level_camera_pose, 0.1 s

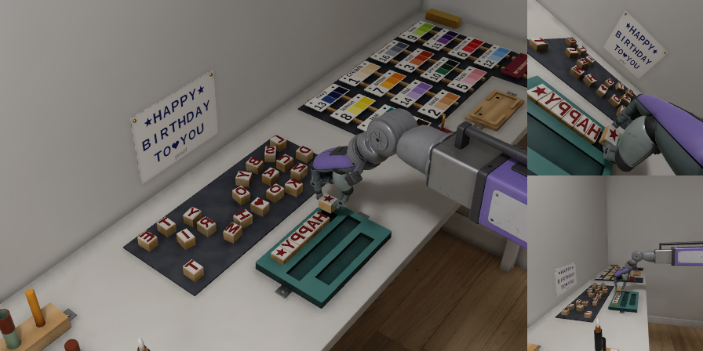R 108 884 996, 0 100 0, -76 0 65, 8, tips 15 28 121, 16 68 123, 7 33 70, -8 28 64, -17 31 56. Base. Camera 1743, -1 64 77, 100 2 0
R527721499500600500424500565008t500500500i500500500m500500500r500500500l500500500 B500500500

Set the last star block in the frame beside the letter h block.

R527722499500600500424500565000t501510497i501489498r500500499l501500501
